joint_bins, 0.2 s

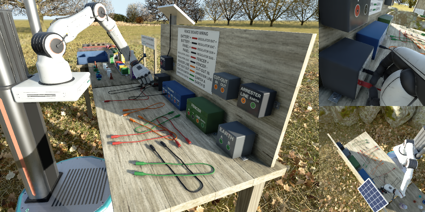R joints -56 58 82 148 -78 12, 567 402 26, 42 3 -90, 31 -94 11, 0, tips 20 54 154, 26 77 155, 9 64 89, -15 61 79, -31 59 72. Torso joints 591. Base. Camera 522 -999 495, 7 91 -42, 100 -7 0

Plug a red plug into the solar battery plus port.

127 126 132 128 129 130 0 128 128 128 128 128 128 128 128 128 128 128 128 128 128 128 128 128 128 128
